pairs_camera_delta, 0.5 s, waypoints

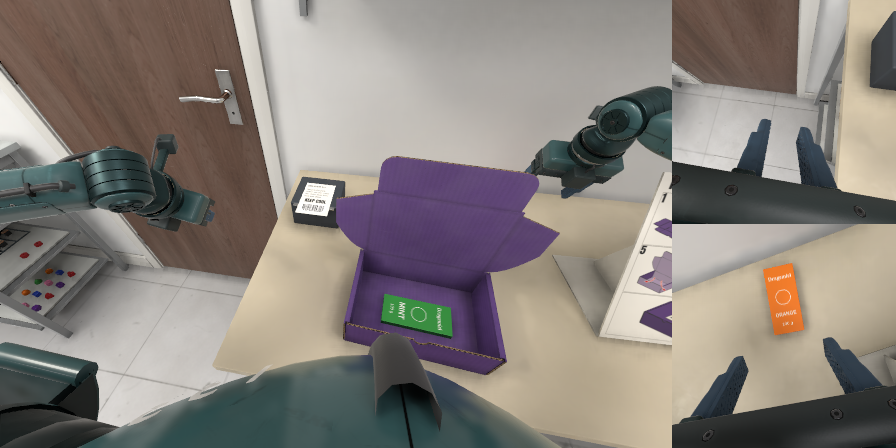R 443 -76 567, 9 38 92, 97 19 -17, 82. L -271 -22 526, -6 14 99, 96 28 2, 29. Base. Head 11 46. Camera 503, 0 -69 -72

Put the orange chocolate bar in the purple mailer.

R: position x=+23 y=+17 z=+93 rotation rx=+2.5 ry=+1.4 rz=+0.4 | L: position x=+0 y=+0 z=+0 | head pan=-0.1 tilt=-0.2
